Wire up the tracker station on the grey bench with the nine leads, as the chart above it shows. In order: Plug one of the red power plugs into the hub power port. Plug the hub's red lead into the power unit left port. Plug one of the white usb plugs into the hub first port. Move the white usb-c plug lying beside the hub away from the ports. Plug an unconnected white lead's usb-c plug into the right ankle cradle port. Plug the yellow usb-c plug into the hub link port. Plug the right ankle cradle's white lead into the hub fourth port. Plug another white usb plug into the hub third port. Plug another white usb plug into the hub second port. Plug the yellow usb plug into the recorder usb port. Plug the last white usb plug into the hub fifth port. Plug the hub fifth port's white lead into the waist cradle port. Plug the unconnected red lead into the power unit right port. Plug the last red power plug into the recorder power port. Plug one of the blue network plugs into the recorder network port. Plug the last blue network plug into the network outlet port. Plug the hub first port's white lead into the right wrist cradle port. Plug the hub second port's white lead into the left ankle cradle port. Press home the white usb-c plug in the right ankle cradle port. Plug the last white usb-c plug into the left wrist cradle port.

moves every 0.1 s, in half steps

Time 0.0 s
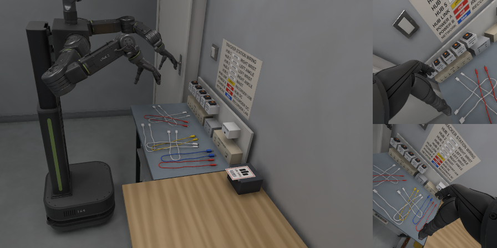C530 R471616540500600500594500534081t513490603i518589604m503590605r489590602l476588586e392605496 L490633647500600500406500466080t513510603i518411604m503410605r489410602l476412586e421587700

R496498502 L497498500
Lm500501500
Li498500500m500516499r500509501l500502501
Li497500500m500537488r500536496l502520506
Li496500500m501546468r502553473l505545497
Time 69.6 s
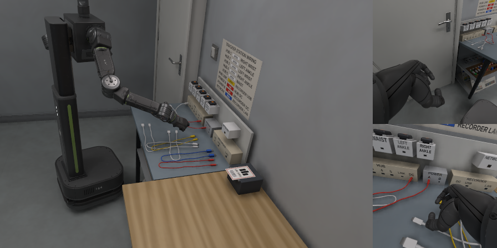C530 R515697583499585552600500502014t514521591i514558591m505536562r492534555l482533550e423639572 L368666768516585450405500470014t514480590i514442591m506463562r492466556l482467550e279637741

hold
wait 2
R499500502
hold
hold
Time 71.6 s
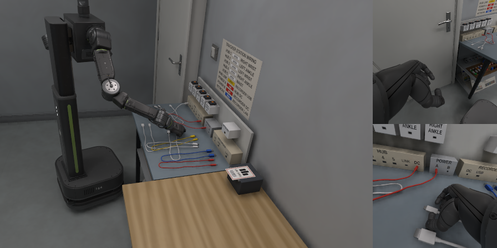C530 R512711591500586552600500500013t514521591i514557591m505536562r492534555l482533550e421646577 L368666768516585450405500470014t514480590i514442591m506463562r492466556l482467550e279637741

R513502500500506500500
R512500501500506500500
R510500500498506499500
R507500500
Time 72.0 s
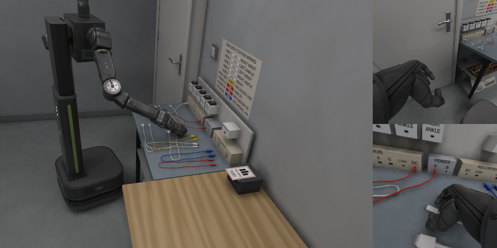C530 R514711591502586552600500497013t514521591i514557591m505536562r492534555l482533550e423646578 L368666768516585450405500470014t514480590i514442591m506463562r492466556l482467550e279637741

hold
hold
Rt500501499
hold
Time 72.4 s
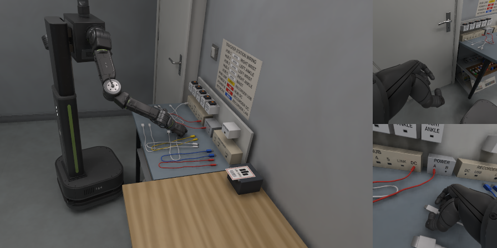C530 R514711591502586551600500496013t515522590i514557591m505536562r492534555l482533550e423646578 L368666768516585450405500470014t514480590i514442591m506463562r492466556l482467550e279637741

Rt499501499
R500498500
Rt500499500
hold
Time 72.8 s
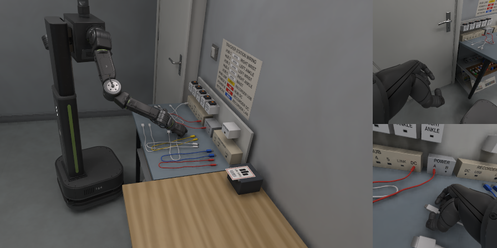C530 R515711591502586551600500496012t514522590i514557591m505536562r492534555l482533550e423646578 L368666768516585450405500470014t514480590i514442591m506463562r492466556l482467550e279637741

R498498499500506500500
R494498498502520501500
R493498500502526501500
R492498497502522501500
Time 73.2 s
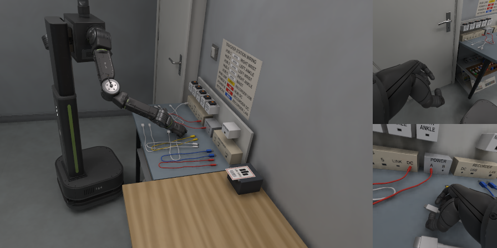C530 R514711591506586551599500487013t514521590i514557591m505536562r492534555l482533550e421646577 L368666768516585450405500470014t514480590i514442591m506463562r492466556l482467550e279637741

hold
R497500498
R498502499
hold
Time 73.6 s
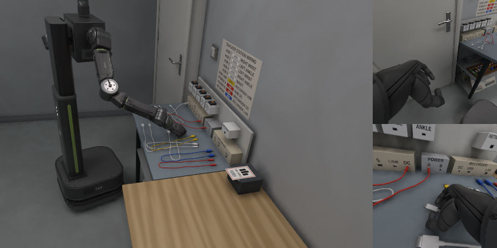C530 R514711590508586551599501484013t514521590i514557591m505536562r492534555l482533550e419646576 L368666768516585450405500470014t514480590i514442591m506463562r492466556l482467550e279637741

Rt500502500i500498500
Rt500504500i500496500
Ri500496500
Rt500503500i500496500
Rt500502500i500496500
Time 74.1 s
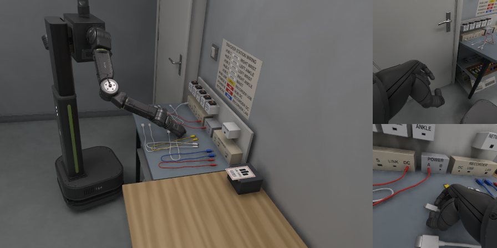C530 R514711590508585551599501484007t514525590i515553591m505536562r492534555l482533550e419646576 L368666768516585450405500470014t514480590i514442591m506463562r492466556l482467550e279637741

Rt500502500i500496500
Rt500502500i500495500
Rt500503500i500495500
Rt500500499i500499499
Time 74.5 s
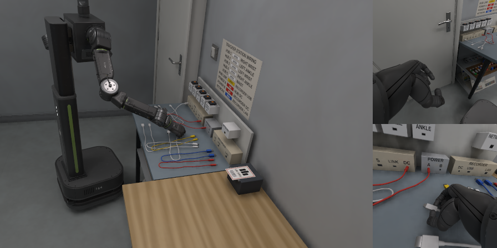C530 R514711590508585551599501484003t514527590i515549592m505536562r492534555l482533550e419646576 L368666768516585450405500470014t514480590i514442591m506463562r492466556l482467550e279637741

Rt501505497i501495496m500500498r499500499l500500499
Rt501510495i502491494m500500497r500500497l501500498
Rt501507497i501494497
Rt500503499i500497499m500500497l501500498
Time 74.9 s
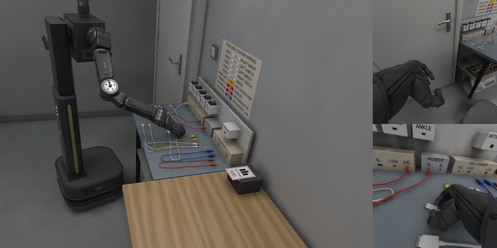C530 R514711590508585551599501484003t515527590i515548591m506537559r492534553l482533548e419646576 L368666768516585450405500470014t514480590i514442591m506463562r492466556l482467550e279637741

Rr500500498l500500498
Rm500500497r500500498l500500498
Rt500505499i501495498r499500498l500500498
hold
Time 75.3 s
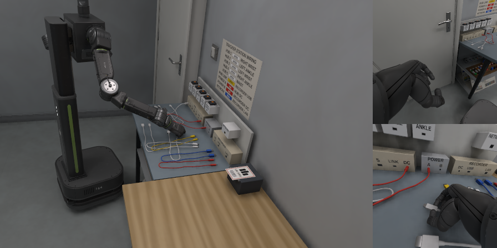C530 R514711590508585551599501484003t515527590i515549591m506537556r492534550l482533546e419646576 L368666768516585450405500470014t514480590i514442591m506463562r492466556l482467550e279637741

Rm500500498r500500498l500501498
hold
Rt501506497i501494497m500501498r500501498
R500496500t501509496i502490495l500501499e500492493
R500488500t501510495i502490494m500501499
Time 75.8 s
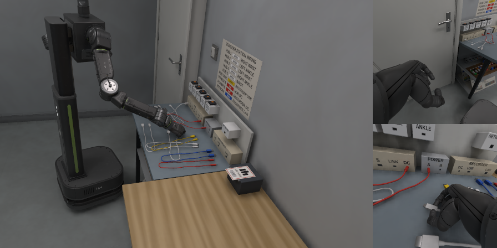C530 R514711590508585551599501484003t515527590i516548592m506537554r492534548l482534543e419646575 L368666768516585450405500470014t514480590i514442591m506463562r492466556l482467550e279637741

R503470502t501511495i502489494r500501499
R506450505500504500500
R518432513500518500500r500501499e499450462
R528422526500536500500e494464471
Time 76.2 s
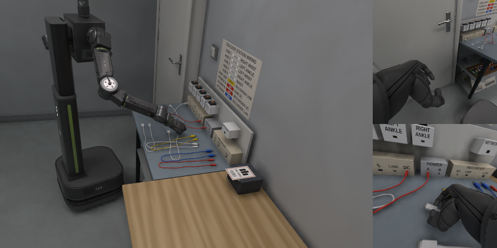C530 R515706590509586551598501481003t514527590i515548592m506538553r492535547l482535543e419641571 L368666768516585450405500470014t514480590i514442591m506463562r492466556l482467550e279637741

R538420539501554498500t502512494i503488493e489506502
R546424542502568497500t502515492i503486491
R553430540502580497500t502517491i503484490
R556434535501584496500t502519489i504482488
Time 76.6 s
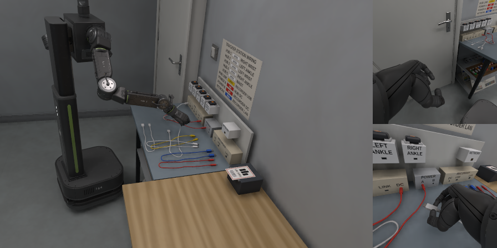C530 R521695597523585546588502453003t515528590i515548592m506538553r492536547l482535543e417645574 L368666768516585450405500470014t514480590i514442591m506463562r492466556l482467550e279637741

R556440535501586496500t503521487i504481485
R558442533500586497500t504522486i505479483
R564444535500584497500
R569444534501580498500e598520613
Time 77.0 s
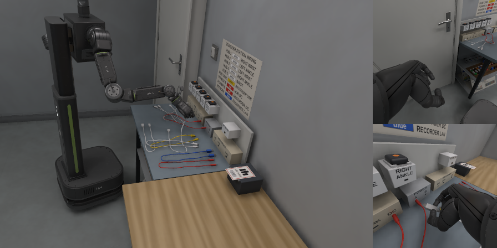C530 R531686601542585532559501420003t515528591i515548592m506538553r492536547l482535543e424656591 L368666768516585450405500470014t514480590i514442591m506463562r492466556l482467550e279637741

R572454534501566498500t503522485e602498601
R571468528500550500500
R556482522498530499500
R536492515
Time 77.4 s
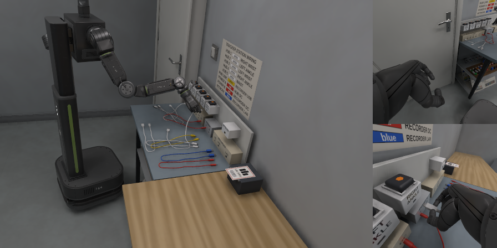C530 R541680605550585519534501406003t515528591i515548592m506538553r492536547l482535543e438655605 L368666768516585450405500470014t514480590i514442591m506463562r492466556l482467550e279637741

R518496509
R508496503500502500500t502519487i504482486m500500499r500501500
Rt501515491i503486490m500500498r499501499l500501499
Rt501511494i503489493
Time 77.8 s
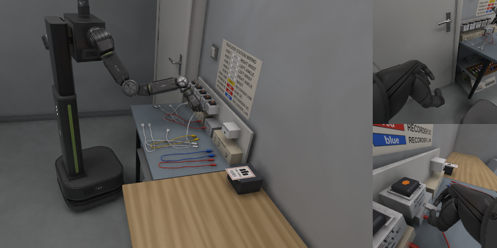C530 R545680606551585516530500405003t515528591i515548592m506538553r492536547l482535543e441654607 L368666768516585450405500470014t514480590i514442591m506463562r492466556l482467550e279637741

Ri502489493
Rm500500501l500499500
hold
hold
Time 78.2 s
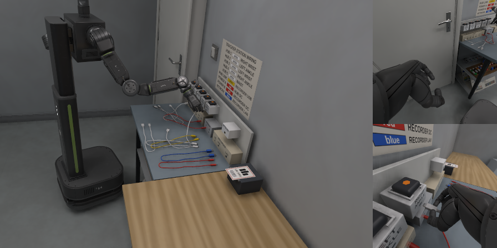C530 R545680606551585516530500405003t515527591i515548592m506538552r491536546l481535542e441654607 L368666768516585450405500470014t514480590i514442591m506463562r492466556l482467550e279637741

hold
R497498498
hold
hold
hold
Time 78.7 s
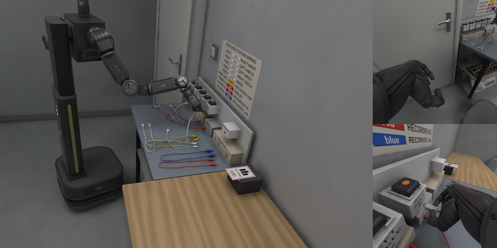C530 R545680606551585516530500405003t515527591i515548592m506538552r491536546l481535542e441654607 L368666768516585450405500470014t514480590i514442591m506463562r492466556l482467550e279637741

hold
hold
R500500500499500504500
R503502500498502506500
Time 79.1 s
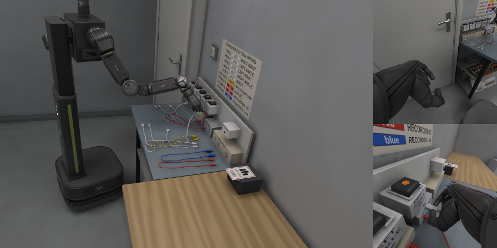C530 R545680606550585516530500405003t515527591i515548592m506538552r491536546l481535542e441654607 L368666768516585450405500470014t514480590i514442591m506463562r492466556l482467550e279637741

R507502500498502506500
R509502502
R509500502
R508500503
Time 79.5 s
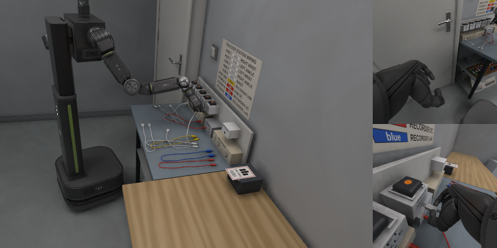C530 R546680606548586515529500404003t515527591i515548592m506538552r491536546l481535542e443653608 L368666768516585450405500470014t514480590i514442591m506463562r492466556l482467550e279637741

R506498502
R506498502
hold
Rt502513493i503487491r500500501
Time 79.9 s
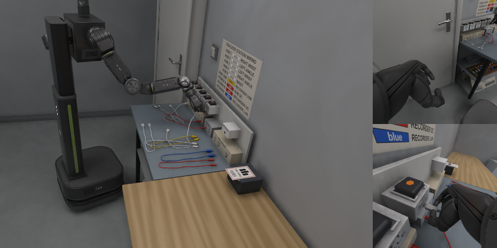C530 R547680606548586515529500404003t514527590i515548592m506538552r491536546l481535542e444652609 L368666768516585450405500470014t514480590i514442591m506463562r492466556l482467550e279637741

Rt502516492i503485489
Rt503518490i504483487
Rt503520488i504481485
Rt504522486i505480483
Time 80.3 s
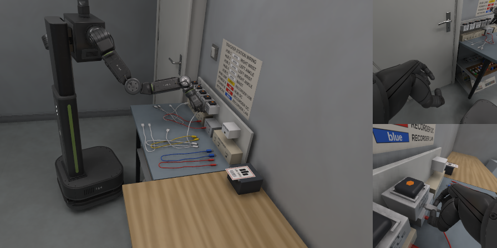C530 R547680606548586515529500404003t514528590i516548592m506538552r491536547l481535542e445652609 L368666768516585450405500470014t514480590i514442591m506463562r492466556l482467550e279637741

Rt504523485i505479482
R502498504500502500500t504524484i505478481
R504498505500504500500
R505498506500508500500
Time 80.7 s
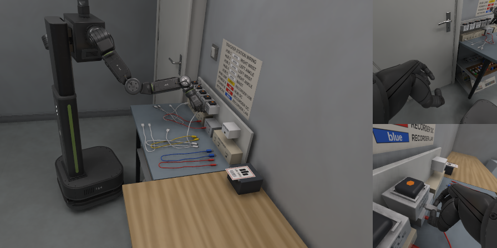C530 R547680606548586515528500404003t514528591i515548592m506538552r491536547l481535542e445652610 L368666768516585450405500470014t514480590i514442591m506463562r492466556l482467550e279637741

R507498508500508500500
R507498508
R507498508500504500500
hold
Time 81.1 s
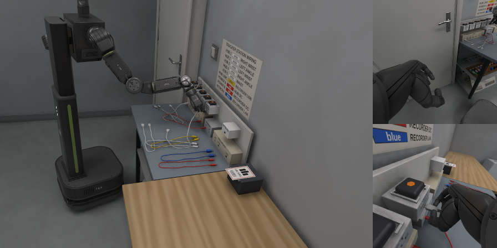C530 R547680607549587513525500403003t513528590i515548592m506538552r491536547l481535542e446652611 L367666768516585450405500470014t514480590i514442591m506463562r492466556l482467550e279637741

hold
hold
hold
hold
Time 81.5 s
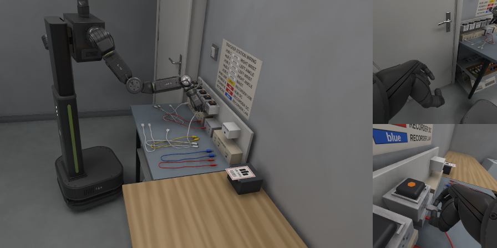C530 R548680607549586512524500403002t512528590i515548593m506538552r491536547l481535542e446652612 L367666768516585450405500470014t514480590i514442591m506463562r492466556l482467550e279637741

hold
hold
hold
R505498504500500500500
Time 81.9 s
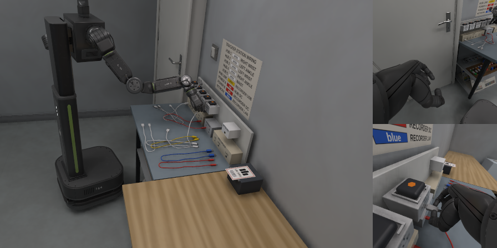C530 R548680607549586512524500403002t512528590i515548593m506538552r491536547l481535542e446652612 L367666768516585450405500470014t514480590i514442591m506463562r492466556l482467550e279637741

R505498506500502500500
R507498508500504500500
R508498509500506500500
Rt508523484
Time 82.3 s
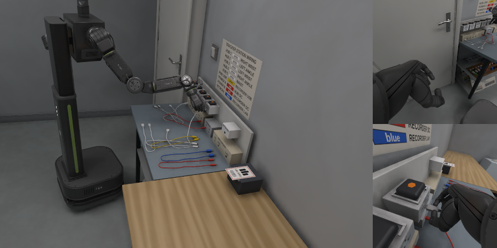C530 R548680607549587511522500402002t512528590i515549593m506538552r491536547l481535542e447651612 L367666768516585450405500470014t514480590i514442591m506463562r492466556l482467550e279637741

hold
hold
hold
R504498508501498498500t508524483i506476478
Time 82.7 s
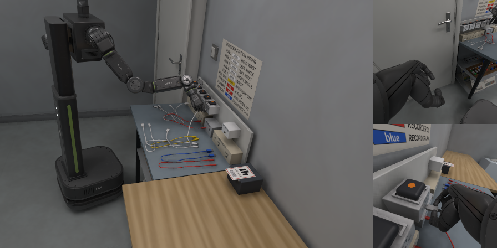C530 R548680607549587511521500402002t512528590i515549593m506538552r491536547l481535542e447651613 L367666768516585450405500470014t514480590i514442591m506463562r492466556l482467550e279637741

R503496510501496498500t508525483
R507496510500500500500
R512498511500506500500
R513498512500510500500
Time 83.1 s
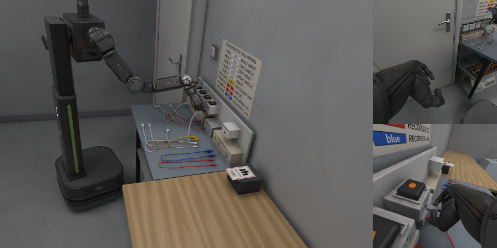C530 R548680607549587511521500402002t513529590i515549593m506538552r491536547l481535542e447651613 L367666768516585450405500470014t514480590i514442591m506463562r492466556l482467550e279637741

R516498512500510500500
R518500513500510500500
R519502512500508500500
R517502510
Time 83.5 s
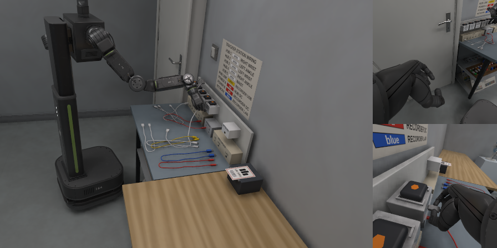C530 R549679608550586508515500401002t513529590i515550593m506538552r491536547l481535542e450650616 L367666768516585450405500470014t514480590i514442591m506463562r492466556l482467550e279637741

hold
hold
hold
hold
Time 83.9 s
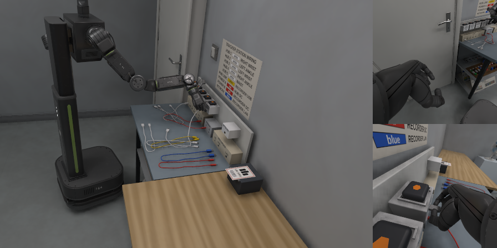C530 R550679608550587507514500401001t513530590i515550593m506538552r491536547l481535542e450649617 L367666768516585450405500470014t514480590i514442591m506463562r492466556l482467550e279637741

Rt508522484i507474476
hold
R504500505500496500500
R500500503500486500500
R496500499500480500500
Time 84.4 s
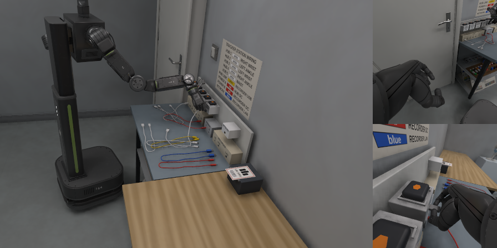C530 R550680608549587509517500402002t514530590i515550593m506538552r491536547l481535542e450650616 L367666768516585450405500470014t514480590i514442591m506463562r492466556l482467550e279637741

R493500500500478500500
R493500500500482500500
hold
hold
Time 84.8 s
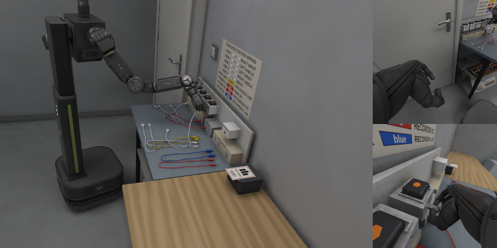C530 R549680608548587513526500403002t517529590i515550592m506538552r491536547l481535542e447651613 L368666768516585450405500470014t514480590i514442591m506463562r492466556l482467550e279637741

hold
hold
Rt503519488i506478483
Rt501508496i502490495
Rt500499500i500501500
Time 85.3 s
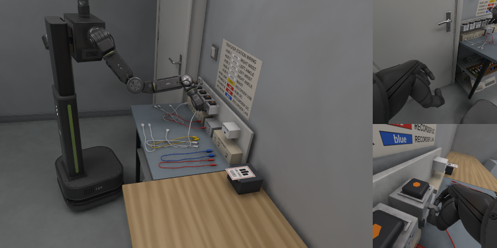C530 R549680608548587514527500404002t517529591i515550592m506538552r491536547l481535542e447651612 L368666768516585450405500470014t514480590i514442591m506463562r492466556l482467550e279637741

R497498500
Rt500498500i499502500
Rt501497500i500502500
Rt500495500i500505499m500500501r500500501l500500501
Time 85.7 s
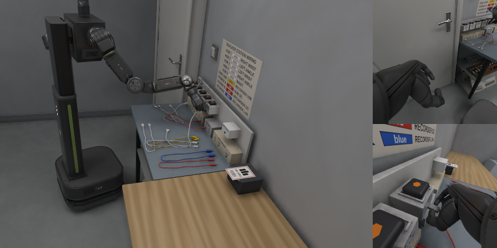C530 R549680609548587514526500404005t517527591i515552593m506538552r491536547l481535542e447651612 L368666768516585450405500470014t514480590i514442591m506463562r492466556l482467550e279637741

Rt499495500i500506499m500499505r500498503l501498502
Rt498497500i500503499m500498506r501497504l501498504
Rt498499500m500499506r500499504l501499503
Rm500500505r500500503l501500505
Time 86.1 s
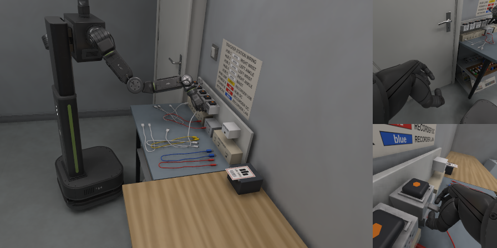C530 R549680609548587514526500404011t515523591i515557591m506536559r492534551l482533546e447651612 L368666768516585450405500470014t514480590i514442591m506463562r492466556l482467550e279637741

Rr500500502
Rt499500500r500500502l500500503
Rm500500501r500500502
hold
R496494499r500500502
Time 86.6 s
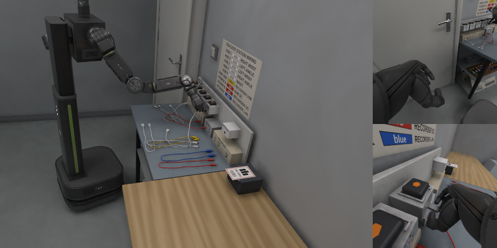C530 R549680609548587514526500404011t514523591i515557591m506536562r492534554l482533550e447651612 L368666768516585450405500470014t514480590i514442591m506463562r492466556l482467550e279637741

R491486498
R472472491500498500500
R449458484500496500500t500498500i499501500
R417452478499490504500e435556524
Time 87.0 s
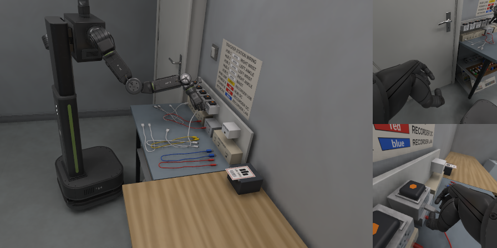C530 R546677608548586514527500404012t514522591i515557591m506536562r492534556l482533550e444653610 L368666768516585450405500470014t514480590i514442591m506463562r492466556l482467550e279637741

R388454466497484508500e420578590
R367468450496480512500e412582634
R358486433493480512500e419564634
R374514411492482514500e433542580
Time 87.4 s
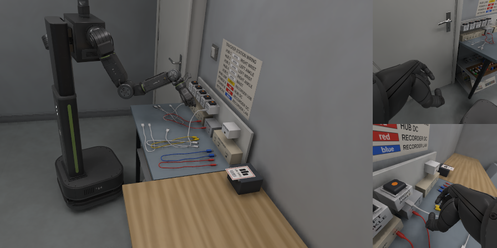C530 R532670604544588518536501407014t514521591i514558591m506536562r492534556l482533550e432664624 L368666768516585450405500470014t514480590i514442591m506463562r492466556l482467550e279637741

R404538391492482514500e445528516
R450562377e466512465
R489576372
R518584373
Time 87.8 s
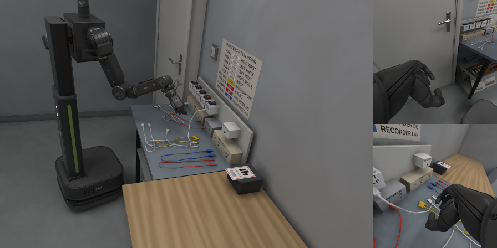C530 R518678586537591519544501410014t514521591i514558591m506536562r492534556l482533550e426667623 L367666768516585450405500470014t514480590i514442591m506463562r492466556l482467550e279637741

R536588379
R554590398
R570590420
R572576454
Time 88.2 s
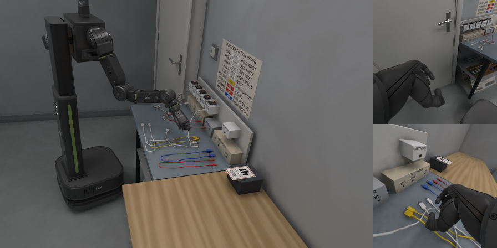C530 R524690570536591519545501411014t514521591i514558591m506536562r492534556l482533550e431663614 L368666768516585450405500470014t514480590i514442591m506463562r492466556l482467550e279637741

R563558482
R541534498
R523516502498500499500
R509504502
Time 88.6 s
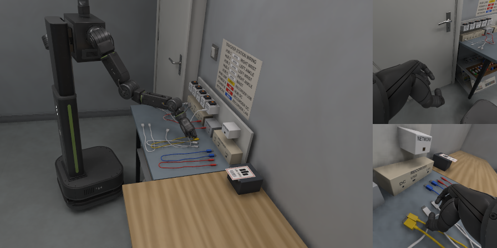C530 R533699567536591519544501410014t514521591i514558591m506536562r492534556l482533550e438658611 L368666768516585450405500470014t514480590i514442591m506463562r492466556l482467550e279637741

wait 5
R499500502
hold
hold
R510502510t500502500i500498500
